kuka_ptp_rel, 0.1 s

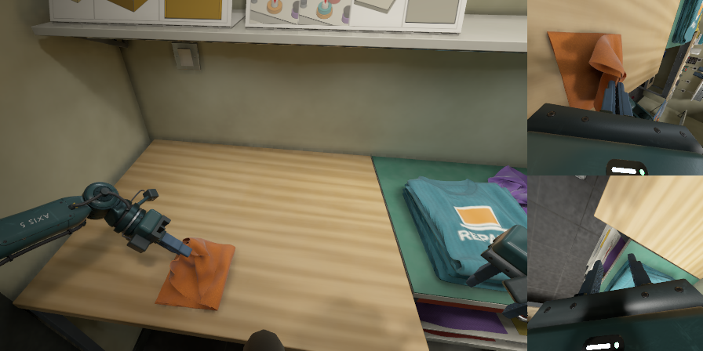R joints 109 98 -116 138 -103 80 -84, 304 -358 993, 17 0 -99, 80 58 13, 45. L joints 55 51 -77 80 -58 64 -10, 457 182 878, -12 -73 -67, -27 -62 73, 3. Torso joints 456. Base. Head 0 40. Camera 114 0 1393, 77 0 -64, 0 -100 0

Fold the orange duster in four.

L: PTP_REL {A1 -0.33, A2 -0.48, A3 0.44, A4 -1.01, A5 -0.31, A6 0.42, A7 -3.77}
L: GRIP(4.2)
